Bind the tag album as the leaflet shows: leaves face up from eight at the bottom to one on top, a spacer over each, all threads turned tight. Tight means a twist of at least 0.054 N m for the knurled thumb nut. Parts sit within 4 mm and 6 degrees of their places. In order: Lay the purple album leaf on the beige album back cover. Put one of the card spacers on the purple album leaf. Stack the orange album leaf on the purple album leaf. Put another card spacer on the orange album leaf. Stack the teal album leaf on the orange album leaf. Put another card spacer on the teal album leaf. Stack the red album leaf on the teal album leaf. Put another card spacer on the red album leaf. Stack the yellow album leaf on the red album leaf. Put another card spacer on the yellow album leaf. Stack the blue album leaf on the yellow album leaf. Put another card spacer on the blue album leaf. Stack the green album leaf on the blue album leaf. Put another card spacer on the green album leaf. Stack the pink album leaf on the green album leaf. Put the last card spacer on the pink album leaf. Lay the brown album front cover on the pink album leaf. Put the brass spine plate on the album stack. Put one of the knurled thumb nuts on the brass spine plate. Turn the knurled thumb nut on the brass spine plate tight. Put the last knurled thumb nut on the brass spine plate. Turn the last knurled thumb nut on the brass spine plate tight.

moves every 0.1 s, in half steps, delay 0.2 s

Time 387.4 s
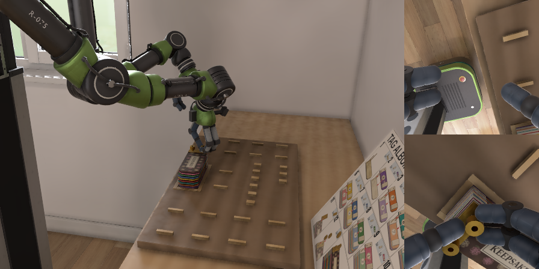C522 R503627533500600499551499414008t500486628i512511630m488511630e445556465 L491614590500600500585500447054t500536633i512465634m488465634e419577536

R499496502504638497500t500501499i500499499m500499499
R501496503505604496500t500498501i500501501m500502501
R499496502505532496500t500497501i500503501m500503501
R497496501504458497500t500497500m500503500
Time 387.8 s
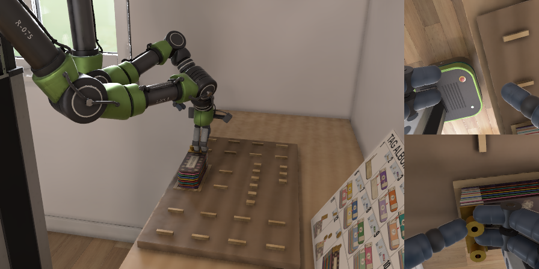C522 R503627533499600498471498404005t500488627i512510629m488509629e434564460 L490614590500600500585500447054t500536633i512465634m488465634e419577536

R496498500503398499500i500502500m500502500
R496498500502362501500t500499500
R497496501503344499500
R496494503504336500500t500499502i500500501
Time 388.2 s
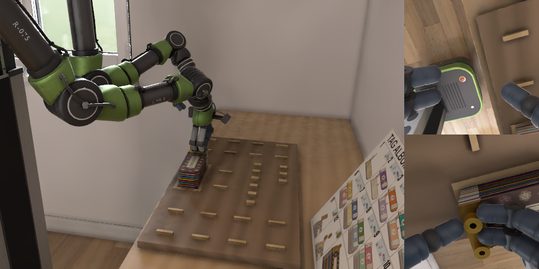C522 R503627533500600499473499404011t500485628i512513630m488513630e434565460 L490614590500600500585500447054t500536633i512465634m488465634e419577536

R496494503504352502500t500503502i500500501m500496501
R495494502504380502500
R496494500503450504500t500505500m500495500
R497496501502532501500t500505500m500501500
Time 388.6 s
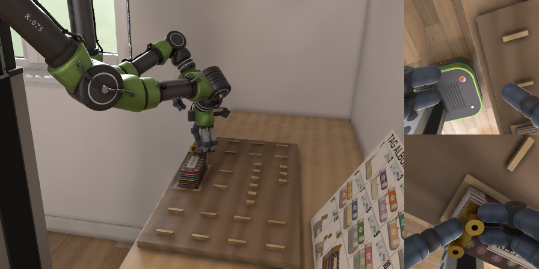C522 R503627533501600499553498415012t500484629i512514631m488513630e445556466 L491614590500600500585500447054t500536633i512465634m488465634e419577536

R500496500500602500500t500505500m500501499
R500496500500642500500t500502498i500497498m500496498
R499496497500658500500t500505496i500494497m500492496
R499498497503662499500t500508493i500491495m500490495
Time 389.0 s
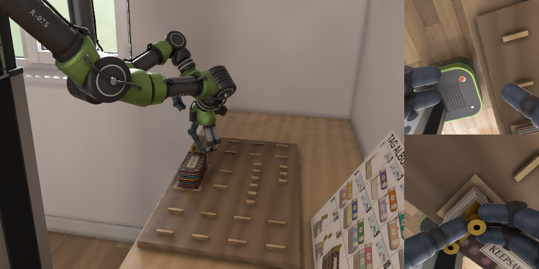C522 R503627534500600499556499417007t500489630i512515631m488512631e446555466 L491614590500600500585500447054t500536633i512465634m488465634e419577536

R500496500504646497500t500504497i500497498m500497498
R500496500505620496500t500500501i500502501m500505502
R499496502505584496500t500498502i500504502m500507503
Rt500497501i500504501m500508502
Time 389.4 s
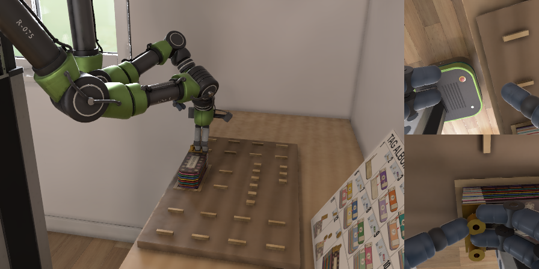C522 R503627533499600498477498403002t500490628i512512630m488505628e435564460 L490614590500600500585500447054t500536633i512465634m488465634e419577536

R498498499t500496500i500505500m500507501
R498498499501508498500
Rt500496500i500501500m500502500
Rt500498500i500497500
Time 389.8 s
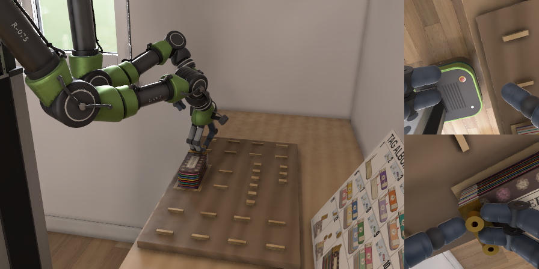C522 R503626534500600500445500417012t500486630i512517631m488514631e431566459 L491614590500600500585500447054t500536633i512465634m488465634e419577536

hold
R499498497500478500500
R497500496500436500500
R497500496498394499500t500500499i500499499
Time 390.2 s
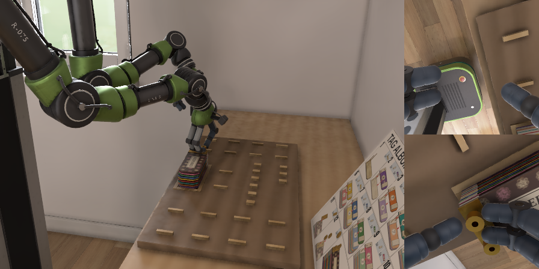C522 R503626534500600500444500417016t500483630i512517631m488516631e431566459 L491614590500600500585500447054t500536633i512465634m488465634e419577536

R496498498500364500500
R497498501502346501500
R497496501504338502500
R496494503504344502500t500505500i500495500m500495499
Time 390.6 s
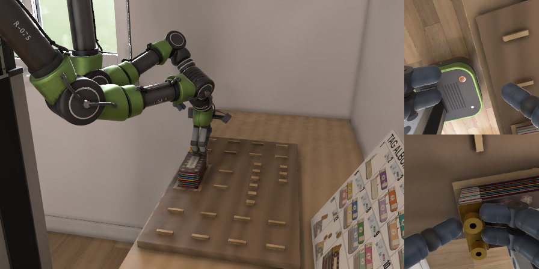C522 R503627533500600498483498401015t500483629i512515631m488516631e435564460 L490614590500600500585500447054t500536633i512465634m488465634e419577536

R495494502505368503500
Rt500505500m500495500
R496496500501500503500t500505500i500501500m500501500
R498496499499576502500t500503498i500498499m500498499
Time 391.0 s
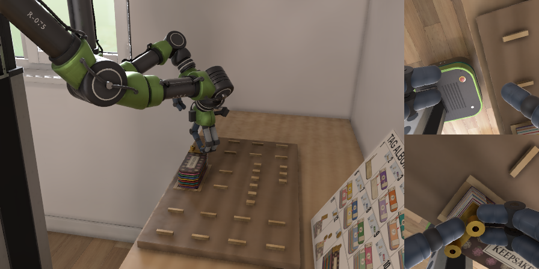C522 R503627533501600499561498420009t500487629i512513631m488513630e447555467 L491614590500600500585500447054t500536633i512465634m488465634e419577536

R498496499500628500500t500506496i500494497m500495497
R499496497500652500500t500508493i500491495m500492495
R498496499503660499500t500508494m500492496
R498496499504656497500t500505496i500495497m500495497
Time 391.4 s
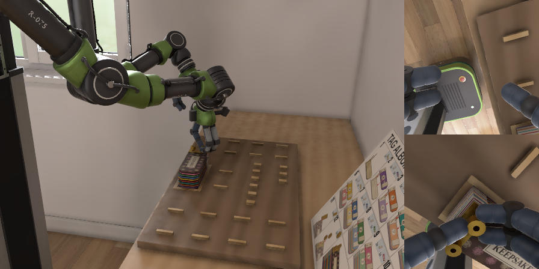C522 R503627534500600499546499411006t500489629i512512631m488512630e444557465 L491614590500600500585500447054t500536633i512465634m488465634e419577536

R499498502504632497500t500501500i500499500m500499500
R499496502505590496500t500499501i500502501m500502501
R497496501504516497500t500498501i500504501m500504501
R496498500501444498500t500497500i500505500m500504500
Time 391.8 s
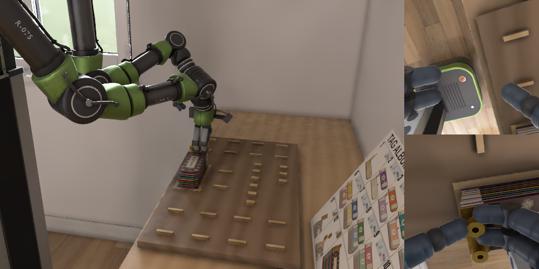C522 R504627533499600498468498405004t500489628i512510629m488511629e434565460 L490614590500600500585500447054t500536633i512465634m488465634e419577536

R496498500501388498500m500503500
R496498500500356500500m500501500
R497496501504342500500t500499499
R496496500504338502500t500502500i500498500m500498500
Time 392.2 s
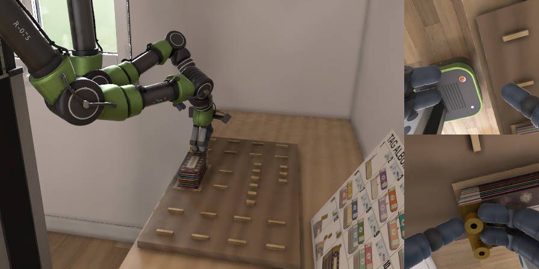C522 R503627533500600498476498403012t500486629i512515630m488515630e434564460 L490614590500600500585500447054t500536633i512465634m488465634e419577536

R496494500505356503500t500504500i500496500m500495500
R495494502503388504500t500504501
R496494500503466504500t500499500i500496500m500495500
R497496501502548501500t500501500i500499500m500499500
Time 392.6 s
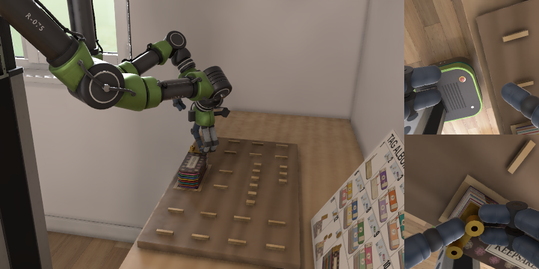C522 R503627533501600499555498417010t500487629i512514630m488513630e445556466 L491614590500600500585500447054t500536633i512465634m488465634e419577536

R498498499500614500500t500505497i500497499m500496498
R498498499500646500500t500510494i500495497m500494496
R498496499502658501500t500511493i500493496m500492495
R500496500503660499500t500509494i500494496
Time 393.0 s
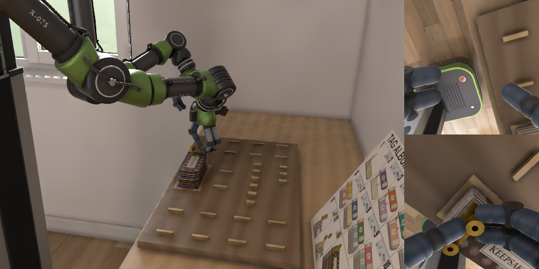C522 R503627534501600499553499415007t500488629i512512630m488512631e445556466 L491614590500600500585500447054t500536633i512465634m488465634e419577536

R500496500504642497500t500506496i500496498m500495497
R500496500505612496500t500501499i500500499m500500499
R497496501505546496500t500495501i500504501m500505501
R497498501504470497500t500494502i500505502m500505501
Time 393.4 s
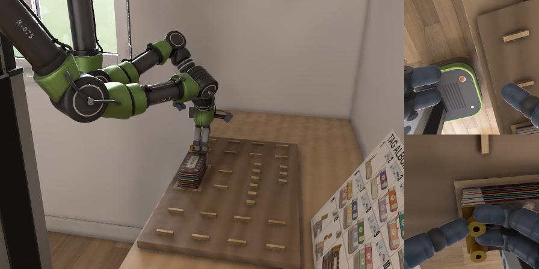C522 R504627533499600498474498404004t500490628i512510629m488510630e435564460 L490614590500600500585500447054t500536633i512465634m488465634e419577536

R496498500501406498500t500494502m500505501
R496498500500366500500t500497501i500503501m500503500
R497498501502346501500t500499500i500501500m500501500
R497496501504338502500
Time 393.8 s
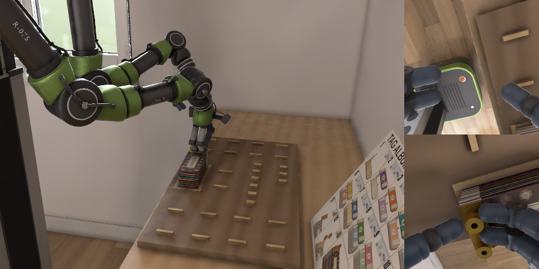C522 R503627533500600499470499405014t500484629i512515631m488515631e434565460 L490614590500600500585500447054t500536633i512465634m488465634e419577536

R496494500504348502500t500505500i500494500m500495500
R493494501505374503500
R494494499504432502500t500505500m500495500
R496496500502516501500t500505500i500494500m500499500
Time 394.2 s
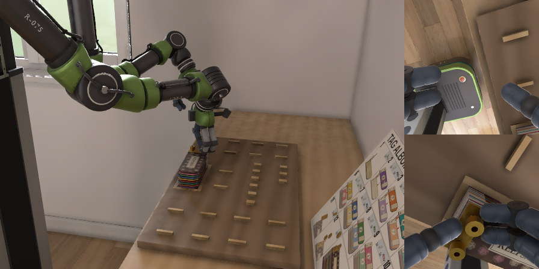C522 R503627533501600499556498417012t500485630i512514631m488514631e447554467 L491614590500600500585500447054t500536633i512465634m488465634e419577536

R498496499500588500500t500505500i500499499
R498498499500636500500t500502498i500497498m500497498
R498498499502656501500t500505495i500495496m500493496
R498498499502660501500t500509493i500492495m500491495
